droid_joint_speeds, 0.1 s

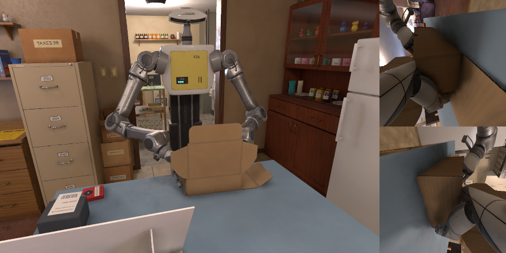R joints 14 32 -43 105 31 -33 -60, 615 -115 36, 77 3 -64, -3 100 1, 20, tips 16 33 134, 24 68 135, 7 68 135, -11 69 132. L joints 12 30 -44 103 17 -30 -53, 611 113 25, 80 4 -60, -3 100 2, 0, tips 17 -40 133, 24 -53 134, 6 -54 133, -12 -54 131. Torso joints 839. Base. Camera 1403 -227 542, -94 16 -31, 18 98 -2

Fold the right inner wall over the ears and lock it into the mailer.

[0.00, 0.00, 0.00, 0.00, 0.00, 0.00, 0.00, 0.80, 0.000, 0.000, 0.000, 0.000, 0.000, 0.000, 0.000, 0.000, 0.000, 0.000, 0.000, 0.000, 0.00, 0.00, 0.00, 0.00, 0.00, 0.00, 0.00, 1.00, 0.000, 0.000, 0.000, 0.000, 0.000, 0.000, 0.000, 0.000, 0.000, 0.000, 0.000, 0.000, 0.000, 0.000, 0.000, 0.00]
